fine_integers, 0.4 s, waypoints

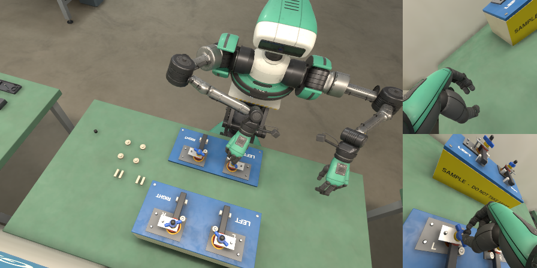R 475 -32 102, 2 -1 -100, 97 -26 2, 3, tips 15 35 124, 16 61 125, 7 45 66, -10 41 59, -22 41 53. L 500 302 152, 1 -1 -100, -100 0 -1, 32, tips 15 -23 124, 24 -70 126, 6 -70 126, -10 -40 66, -21 -39 60. Base. Camera 947 -126 990, -52 -8 -85, -27 96 8
47487,-3204,10228,24747,19008,159,308,1520,3462,12377,1550,6084,12493,663,4455,6619,-961,4133,5922,-2193,4068,5308,50041,30233,15247,22257,-22167,187,3197,1511,-2310,12440,2351,-6984,12563,648,-7030,12579,-970,-4024,6569,-2132,-3871,5962,0,0,0

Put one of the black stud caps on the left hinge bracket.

47487,-3204,9628,24752,19015,145,8,1551,3765,12295,1570,5696,12384,657,4464,6643,-968,4132,5937,-2093,4068,5308,50070,30156,15264,22255,-22167,184,3191,1524,-2231,12446,2351,-6923,12563,647,-6964,12573,-950,-4009,6530,-2108,-3870,5964,1,45,0
